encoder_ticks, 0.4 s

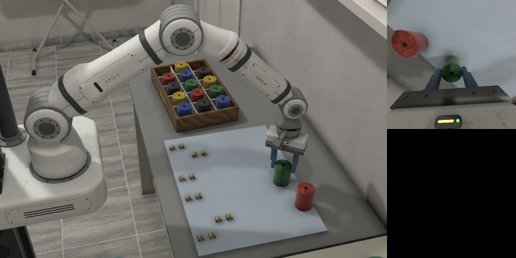R joints 8 53 81 0 46 -60, 688 -84 851, 0 0 -100, -79 61 0, 49. Torso joints 521. Base. Camera 178 -1071 1804, 19 78 -60, 97 -24 -1
2135,2646,2975,2049,2570,1367,49,521,0,0,2048

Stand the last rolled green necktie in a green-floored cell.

2131,2620,2982,2049,2589,1371,46,521,0,0,2048
